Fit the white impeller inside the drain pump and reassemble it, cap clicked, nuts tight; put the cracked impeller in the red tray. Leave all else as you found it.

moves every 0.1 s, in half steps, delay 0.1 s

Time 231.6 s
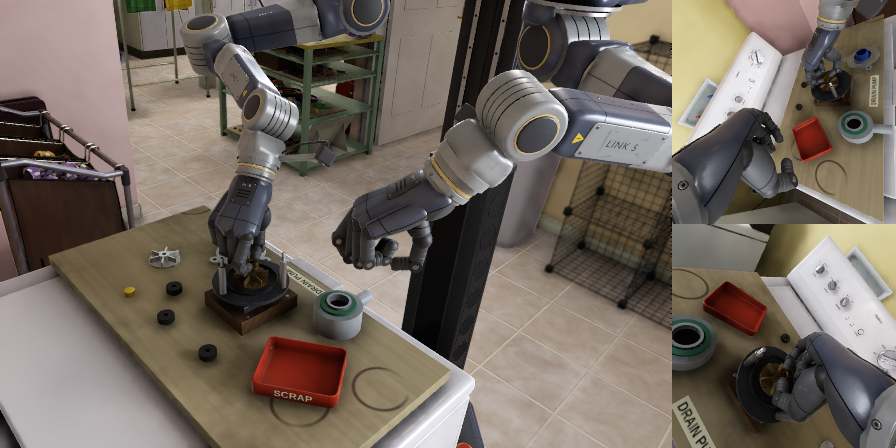C529 R473616417500600500471500404003t517533606i518559608m506544565r490541558l479540553e441553511 L517584377500600500600500495015t517474606i518433607m506456574r490460566l478461560e617546387

R480440526m500501498r499501498l500501499 L476408527500486500500
R469432540 L461422540500486500500
R455434554e483452562 L444446557501486499500
R445438564r500502499l500501499 L434480564500486500500
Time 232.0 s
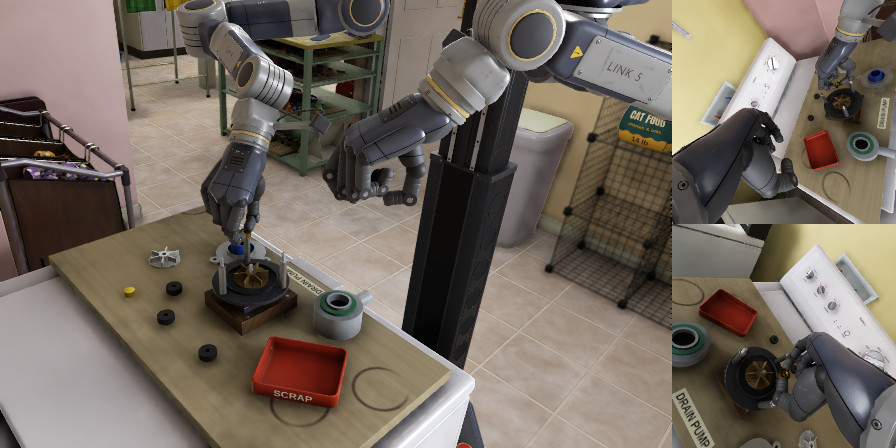C529 R468603423500600500471500404004t517533606i518559608m506545563r490542556l478541551e438544521 L510566384500600500600500505015t517474606i518433607m506456574r490460566l478461560e609533383

R442442570 L431514567500486500500e429470483
R444448571 L434540564500486500500
R442452570e507470589 L439554558500486500500
R441456571e515472588 L446564554499486501500
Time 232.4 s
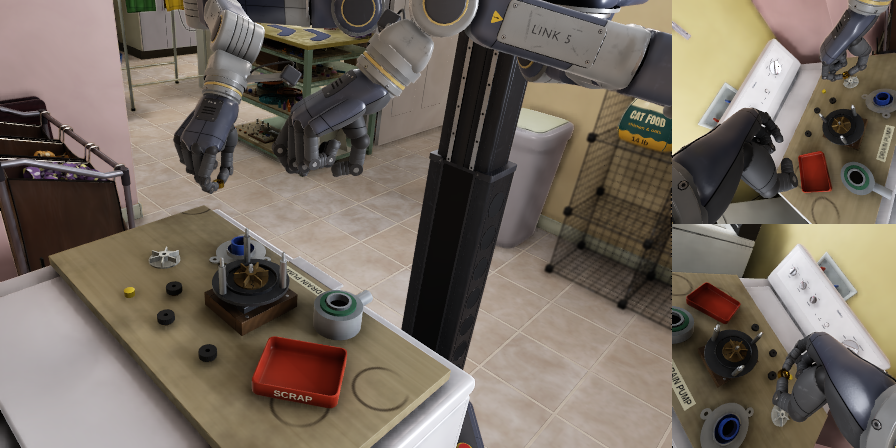C529 R455591438500600499471499404004t517533606i518559608m506545563r490543556l478542551e438537542 L494571398500600500599500516015t517474606i518433607m506456574r490460566l478461560e594529380

R439458572 L451570550499486501500
R441460574 L454576547501486501500
R438462574 L456580541501486501500
R438464574e530494566 L462584538499486501500
